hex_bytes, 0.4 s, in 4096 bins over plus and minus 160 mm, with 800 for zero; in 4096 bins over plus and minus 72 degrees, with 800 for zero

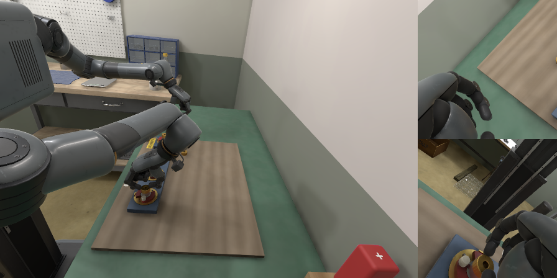R -146 453 452, -2 100 0, -100 -2 2, 7, tips 18 31 104, 26 66 109, 6 44 75, -13 41 67. L -96 403 897, 0 100 0, -97 0 25, 5, tips 17 -31 107, 25 -62 109, 6 -43 74, -13 -40 67. Base. Camera 512, 5 51 86, 100 -10 0

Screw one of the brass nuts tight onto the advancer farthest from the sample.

80E7DC8078047E1D23EEB80080D801800800800800800800800800800800800800800800800F2A8008008008008008008008008008008008008028007FF
